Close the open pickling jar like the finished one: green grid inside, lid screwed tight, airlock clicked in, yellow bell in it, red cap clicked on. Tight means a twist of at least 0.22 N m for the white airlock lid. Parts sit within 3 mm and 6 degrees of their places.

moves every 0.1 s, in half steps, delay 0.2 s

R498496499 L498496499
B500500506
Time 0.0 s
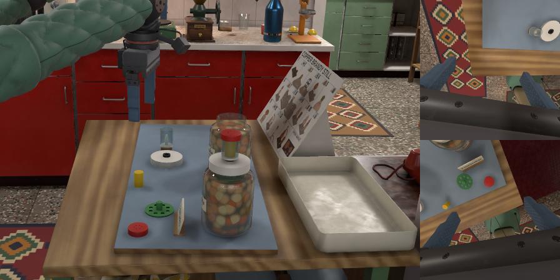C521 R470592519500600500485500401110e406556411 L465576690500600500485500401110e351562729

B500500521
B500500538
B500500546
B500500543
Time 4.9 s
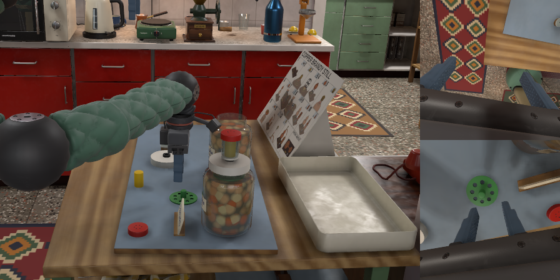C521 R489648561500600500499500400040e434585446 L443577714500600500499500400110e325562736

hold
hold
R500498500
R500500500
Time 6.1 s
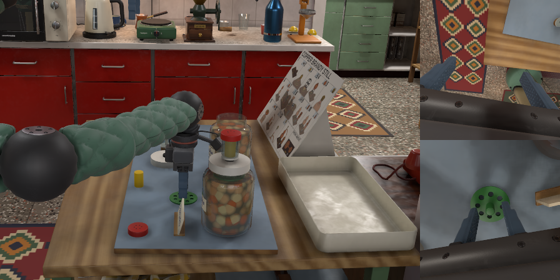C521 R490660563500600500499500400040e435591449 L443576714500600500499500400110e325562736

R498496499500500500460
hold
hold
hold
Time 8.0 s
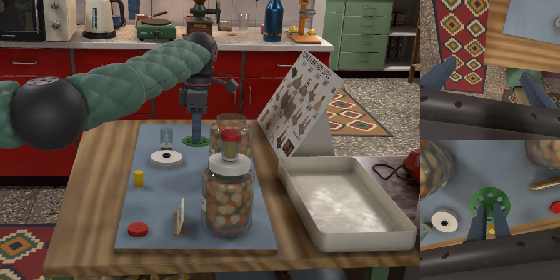C521 R498625574500600500499500400013e436574461 L443576714500600500499500400110e325561736

R555448581
R559466584
R560484586
R551510574
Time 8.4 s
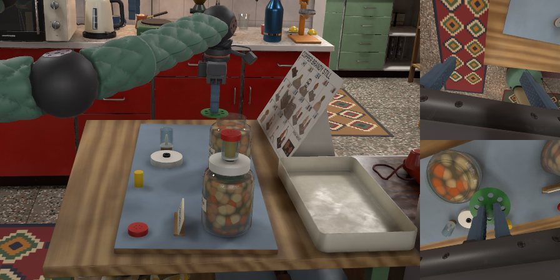C521 R510613591499600500499500400013e437568483 L443576714500600500499500400110e325561736

R538530557
R521536528
R508528508
R501514496
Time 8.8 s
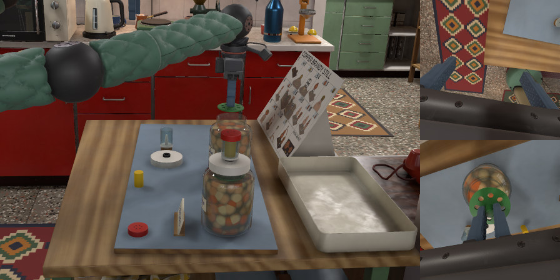C521 R520616606499600500499500400013e435569509 L443576714500600500499500400110e325561736

hold
hold
hold
R496512499
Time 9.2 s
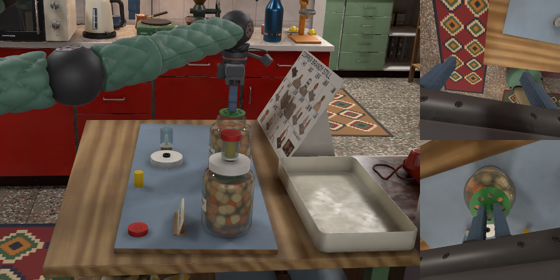C521 R521619606500600500499500400013e435572511 L443576713500600500499500400110e325561736

R495524497
R497532497
R497534497
R495530497
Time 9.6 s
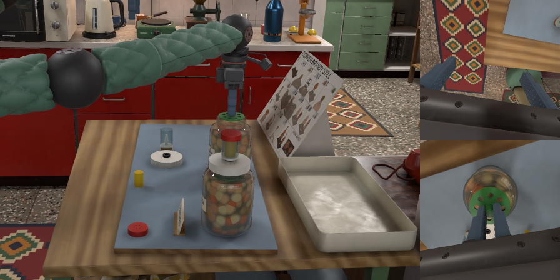C521 R520622606500600500499500400013e435573511 L443576714500600500499500400110e325561736

R495522497
R498514499
R498508499
hold
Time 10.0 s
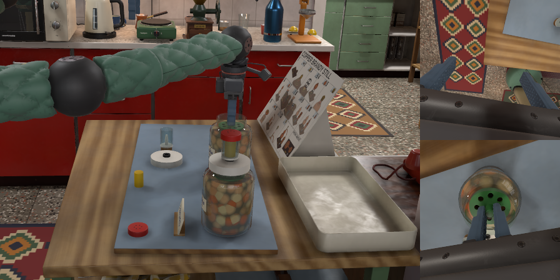C521 R520629606500600500499500400013e436577510 L443576714500600500499500400110e325561736

R497500497
hold
hold
R495496497
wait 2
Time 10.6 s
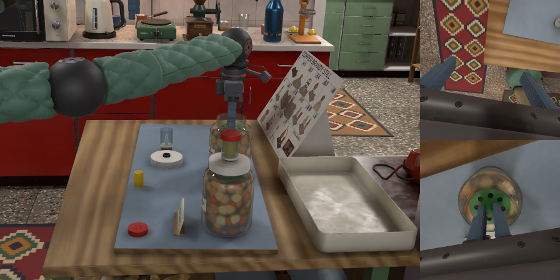C521 R520630606500600500499500400013e436577510 L443576714500600500499500400110e325561736

hold
R497496497500500500511
hold
hold
hold
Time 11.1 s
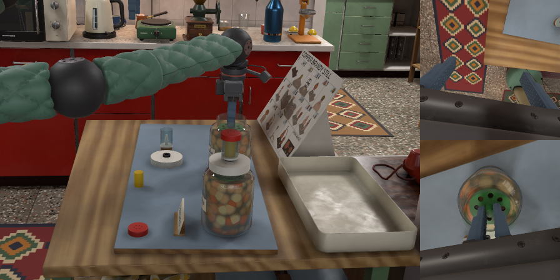C521 R520629606500600500499500400015e436577510 L443576714500600500499500400110e325561736

R498492499
R498478499
R496458499
R489438498
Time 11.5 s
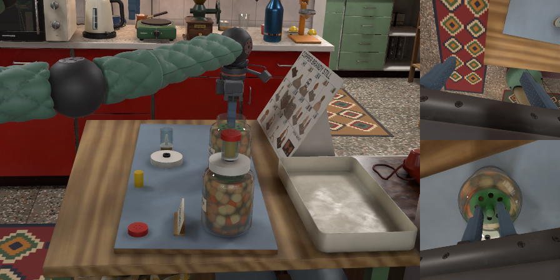C521 R520629606500600500499500400024e436577510 L443576714500600500499500400110e325561736

R476436504502494500540
R453452509500480500540
R428480517500466500540
R410506526500456500540
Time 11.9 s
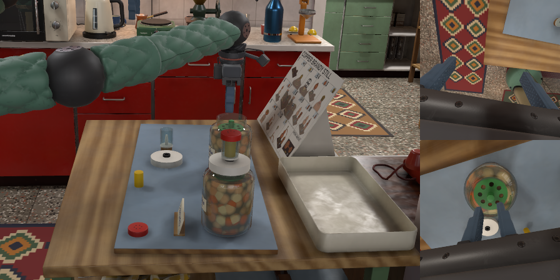C521 R518618607500600500502500400024e435572509 L443576714500600500499500400110e325561736

R405528525500452500540
R404544527500450500540
R409554524500450502525
R413566525500450502500
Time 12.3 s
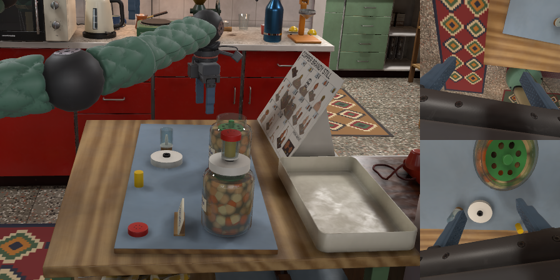C521 R500621612501600500533500405096e437571502 L443576714500600500499500400110e325561736

R423572521500454502500
R432578516500458500500
R446582513500466500500
R461578509
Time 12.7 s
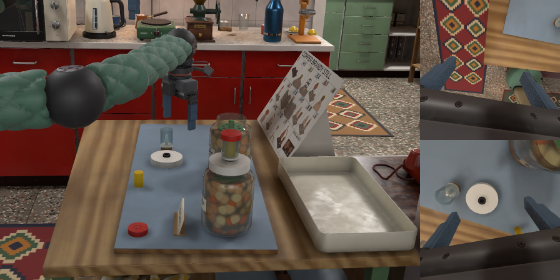C521 R483635617500600500563500422110e438578498 L443576714500600500499500400110e325561736

R477562506500494500500
R488542501
R494522499
hold
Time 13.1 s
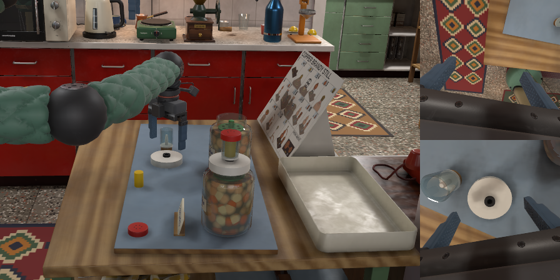C521 R476650620500600500572499431110e438587498 L443576714500600500499500400110e325561736

R497500497
hold
hold
hold
R500512498
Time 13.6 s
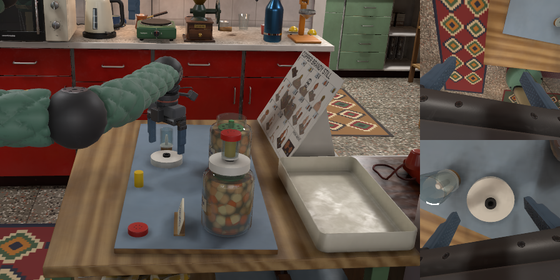C521 R476653619500600500572499430110e438589498 L443576714500600500499500400110e325561736

R500528498
R500540498
R498538499
R498530499
R498518499
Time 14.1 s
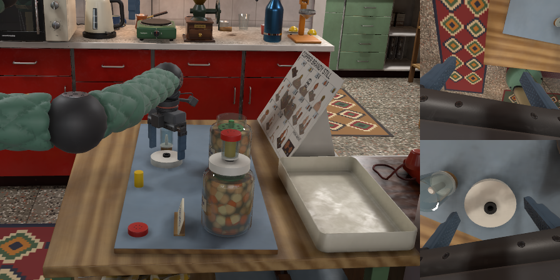C521 R476658620500600500572499430110e438592498 L443576714500600500499500400110e325561736

hold
hold
R497496497500500500460
R497496497500500502460
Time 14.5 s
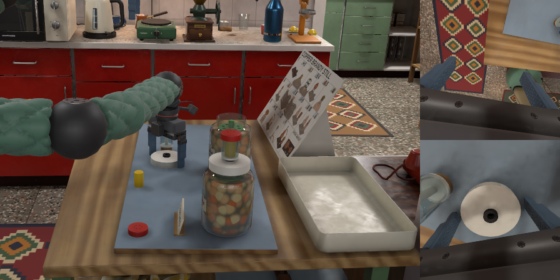C521 R476663620500600500572500430110e438594499 L443576714500600500499500400110e325561736

R500498498500500500460
R500498498502500500460
R498498499502500500490
R498498499500500500490
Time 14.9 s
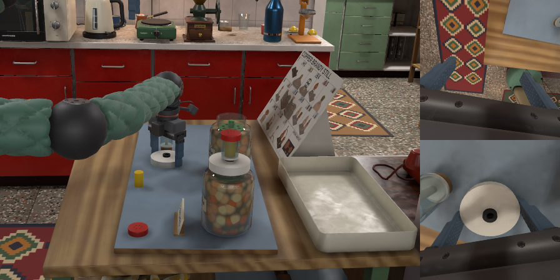C521 R476663619500600500572500430090e438594499 L443576714500600500499500400110e325561736

R498498499500500500490
hold
hold
hold
hold
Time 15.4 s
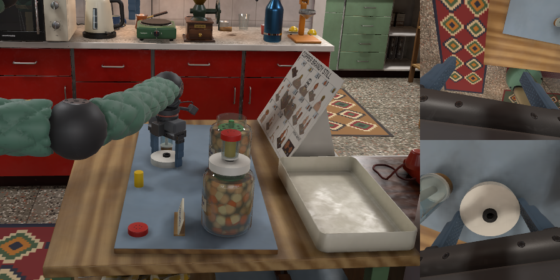C521 R476663619500600500572500430090e438595499 L443576714500600500499500400110e325561736

R500480498500504500500
R500458498500506500500
R501426498500508500500
R505404495500506500500
R513388493500506500500
R519388491500506500500
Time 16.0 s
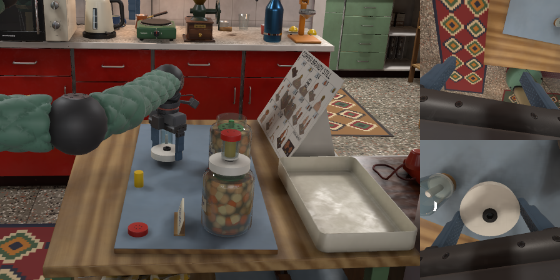C521 R477656619500600500569500428090e438591498 L443576714500600500499500400110e325561736

R530392489500508500500
R542394486500508500500
R555406481500506500500
R566414476500506498500
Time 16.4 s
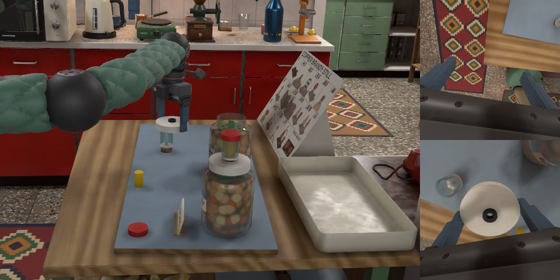C521 R481633618500600500566500425090e438579498 L443576714500600500499500400110e325561736

R582432472500508498500
R589452470500508500500
R597478468502506500500
R599498468501506498500
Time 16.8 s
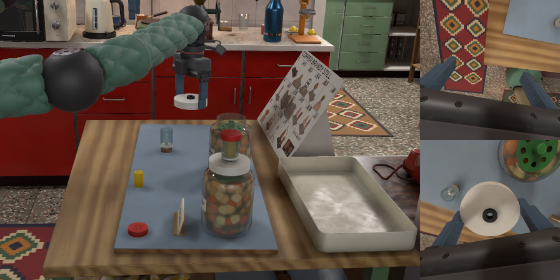C521 R495616614500600500562500421090e437570501 L443576714500600500499500400110e325561736

R584518472500506498500
R564530476500508498500
R539532484500508498500
R517526492500506498500
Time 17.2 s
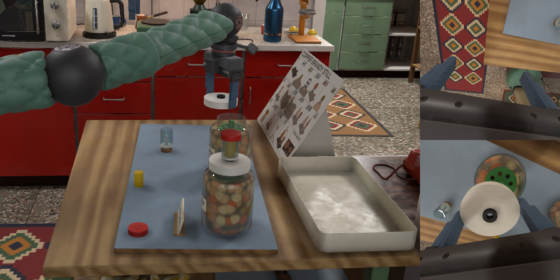C521 R515615608499600500558501419090e436571508 L443576714500600500499500400110e325561736

R501512496
hold
hold
hold
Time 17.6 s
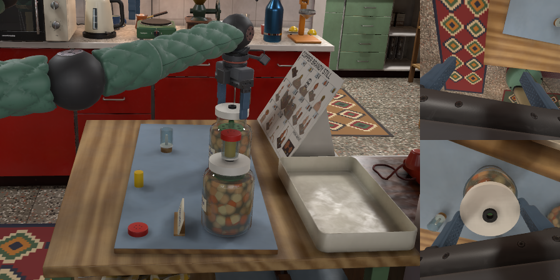C521 R521621606500600500555500416090e435574511 L443576714500600500499500400110e325561736

R498506499
R497514497
R497518497
R497514497
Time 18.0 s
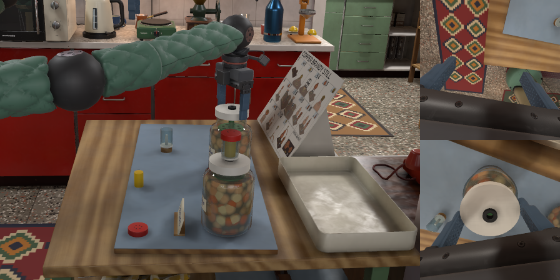C521 R521622606500600500555500416090e435574511 L443576714500600500499500400110e325561736

R495510497
R495504497
hold
hold
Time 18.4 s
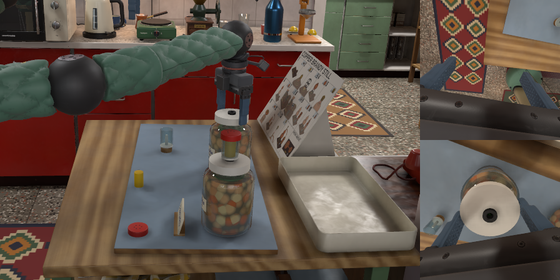C521 R521625606500600500555500416090e436576510 L443576714500600500499500400110e325561736

R497504497500528500500
R497504497500556500500
R495504497500582500500
R496504499500600500500
R496504499500608500500
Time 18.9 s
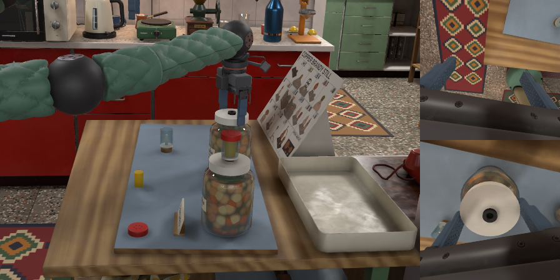C521 R521625606500600500539500408090e436576510 L443576714500600500499500400110e325561736

R496504499500610500500
R497504497500610500500
R497504497500610500500
R497504497500610500500
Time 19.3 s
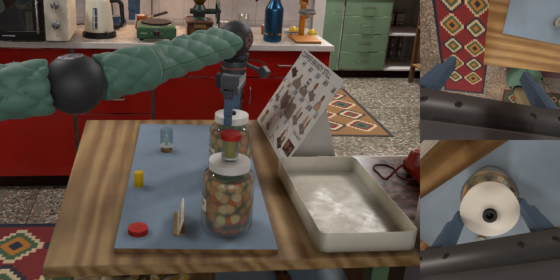C521 R521625606500600500466500406090e436576510 L443576714500600500499500400110e325561736

R496504499500612500500
R496504499500610500500
R496504499500610500500
R498504499500610500500
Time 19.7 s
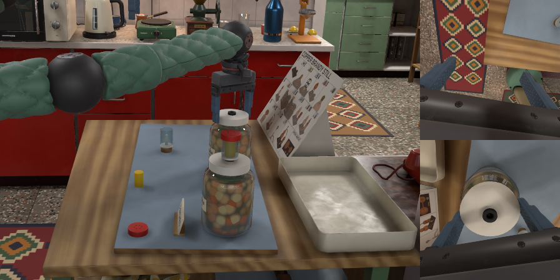C521 R521625606500600500410500457090e436575510 L443576714500600500499500400110e325561736

R498504499500612500500
R498504499500610500500
R497504497500610500500
R497504497500612500500
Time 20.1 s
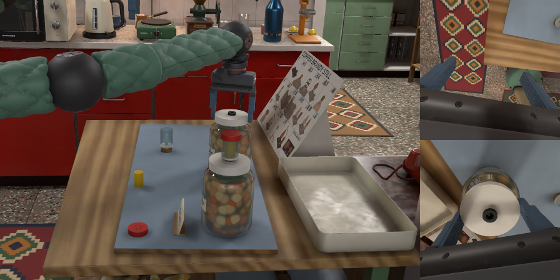C521 R521625606500600500406500533090e436575510 L443576714500600500499500400110e325561736

R497504497500610500500
R498504499500610500500
R498504499500610500500
R498504499500610500500
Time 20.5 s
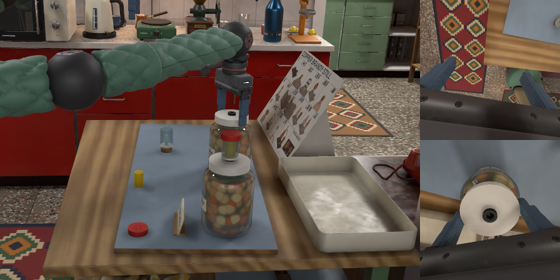C521 R521626606500600500456500590090e436574510 L443576714500600500499500400110e325561736

R497504497500610500500
R497504497502608500500
R497504497500610500500
R497502497500612500500e493504531
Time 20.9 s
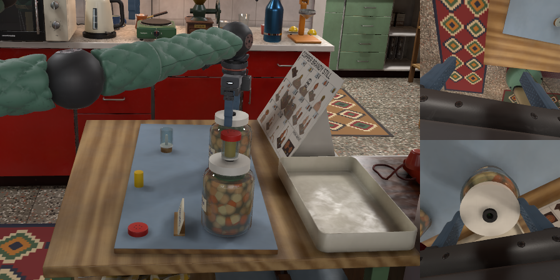C521 R521626606500600500532500595090e435573511 L443576714500600500499500400110e325561736

R498502499502612500500
R498500499500610500500
R497500497500608500500
R497498497502592500500
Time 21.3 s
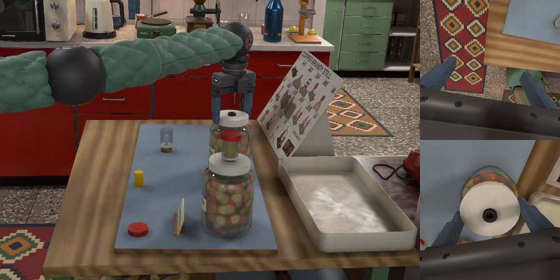C521 R521626606500600500589500545090e435571511 L443576714500600500499500400110e325561736

R497498497500572500513
R497496497500542500500
R497496497500518500500
hold
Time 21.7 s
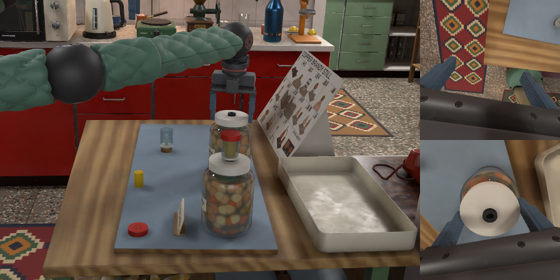C521 R521626606500600500598500482090e435570511 L443576714500600500499500400110e325561736

hold
hold
hold
hold
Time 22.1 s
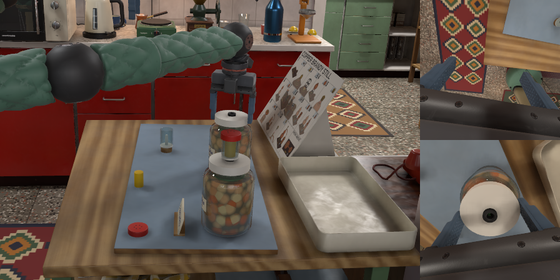C521 R521626606500600500597500474090e435570511 L443576714500600500499500400110e325561736

R496498499500496500500
R496498499500474500500
R496496499502446500500
R497496497502418500500
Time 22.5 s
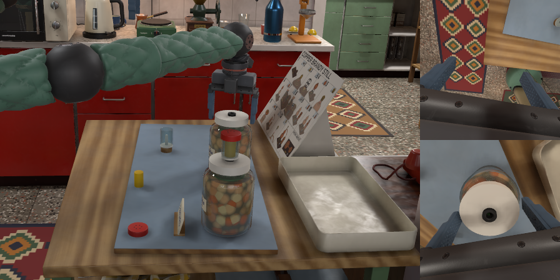C521 R521626606500600500597500475103e435570511 L443576714500600500499500400110e325561736

R497496497500400500500
R497498497500392498500
R496496499500390498500
R497496497500390500500
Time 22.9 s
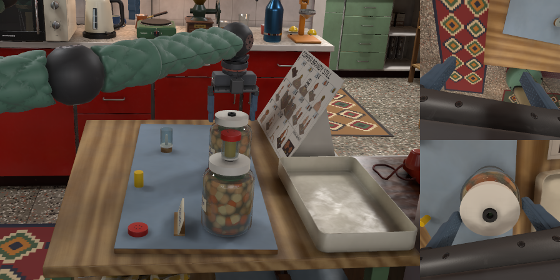C521 R521626606500600500596500527103e435571510 L443576714500600500499500400110e325561736

R498496499500388500500
R497498497502388500500
R496498499502390500500
R497498497500390500500
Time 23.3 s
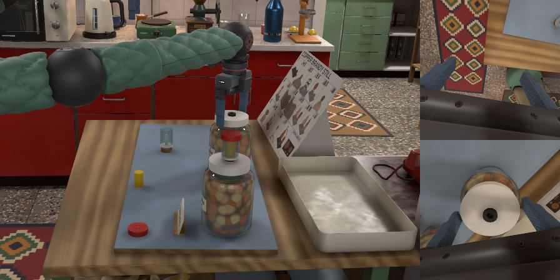C521 R521626606500600500548500588103e435572510 L443576714500600500499500400110e325561736

R498498499500390500500
R497496497500388500500
R497496497500392498500
R497496497501406498500
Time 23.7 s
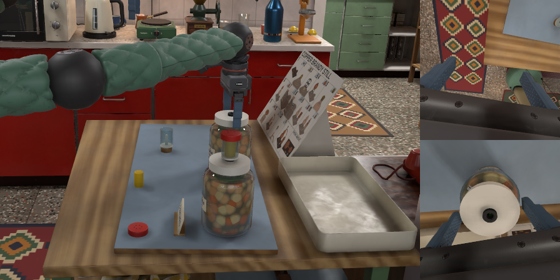C521 R521626606500600500471500596103e436574510 L443576714500600500499500400110e325561736

R495496497502426500460
R497496497500460500460
R498496499500484500460
R496496499500498500460
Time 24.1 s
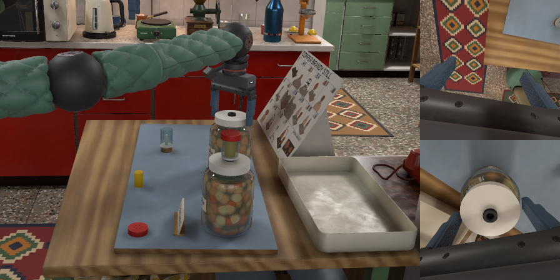C521 R521626606500600500418500557103e436574509 L443576714500600500499500400110e325561736

R498496499500506500490
R498498499500528500490
R498500499500556500490
R498502499500586500500
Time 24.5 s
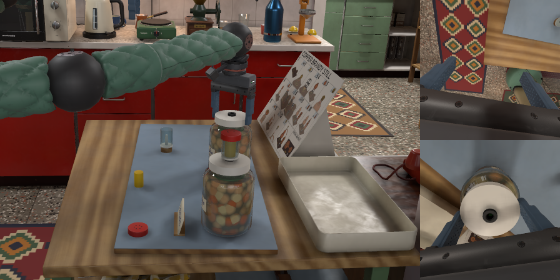C521 R521626606500600500415500552090e436574510 L443576714500600500499500400110e325561736

R498504499500606500500
R498506499500614500500
R498508499500614500500
R498510499500616500500
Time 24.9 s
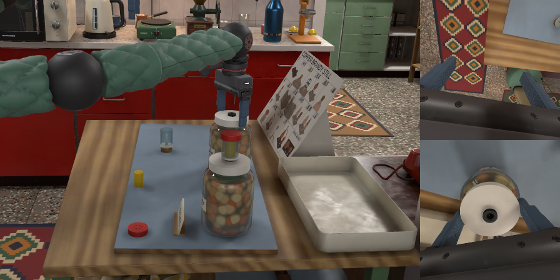C521 R520626606500600500455500589090e436574510 L443576714500600500499500400110e325561736

R498512499500614500500
R497512497500598500500
R497512497500582500500
R497512497500572500500
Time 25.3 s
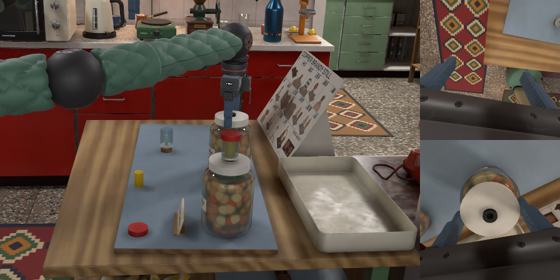C521 R520626606500600500532500595090e435573511 L443576714500600500499500400110e325561736

R497512497500564500500
R497512497500560500500
R497512497500552500500
R497512497500546500500
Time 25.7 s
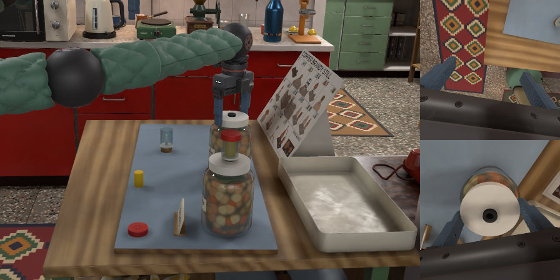C521 R521626606500600500576500565090e435573511 L443576714500600500499500400110e325561736

R497512497500538500500
R497512497500524500500
hold
hold
